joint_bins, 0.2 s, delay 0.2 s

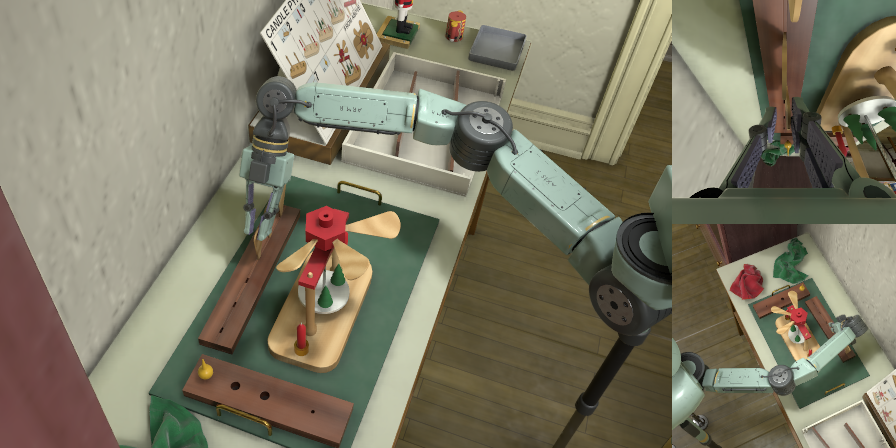R joints 53 100 -94 53 -51 86 103, 857 -178 896, 12 47 -87, -97 23 -1, 19. Torso joints 606. Base. Camera 661 703 1910, 4 -66 -75, -100 -8 3

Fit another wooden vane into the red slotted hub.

128 128 128 129 128 127 128 40 128 128 128 128
